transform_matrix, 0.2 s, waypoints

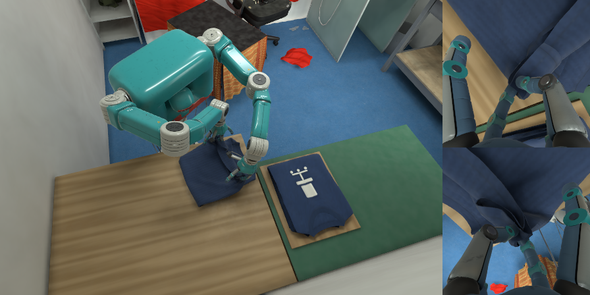R 310 22 103, 1 -5 -100, -94 35 -3, 0, tips 0 -5 121, 75 0 122, 0 7 125, -76 0 122. L 524 -58 104, -6 -27 -96, -93 37 -4, 0, tips 0 8 121, 75 0 122, 0 -4 124, -75 0 122. Base. Camera 760 -451 1132, -34 37 -86, 74 67 0
right matrix: -0.354 -0.935 0.014 0.310 -0.935 0.353 -0.045 0.022 0.037 -0.029 -0.999 0.103; gripper: 0.000; thumb: 0.000 -0.005 0.121; index: 0.075 0.000 0.122; middle: 0.000 0.007 0.125; ring: -0.076 0.000 0.122
left matrix: -0.363 -0.930 -0.065 0.524 -0.890 0.366 -0.270 -0.058 0.275 -0.041 -0.961 0.104; gripper: 0.000; thumb: 0.000 0.008 0.121; index: 0.075 0.000 0.122; middle: 0.000 -0.004 0.124; ring: -0.075 0.000 0.122
base: 0.000 0.000 0.000

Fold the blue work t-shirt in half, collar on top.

right matrix: -0.354 -0.934 0.039 0.311 -0.935 0.354 -0.006 0.003 -0.008 -0.039 -0.999 0.123; thumb: 0.000 0.024 0.096; middle: 0.000 -0.035 0.076
left matrix: -0.362 -0.930 -0.068 0.513 -0.887 0.366 -0.282 -0.072 0.287 -0.042 -0.957 0.124; thumb: 0.000 -0.018 0.099; middle: 0.000 0.036 0.076; ring: -0.076 0.000 0.122
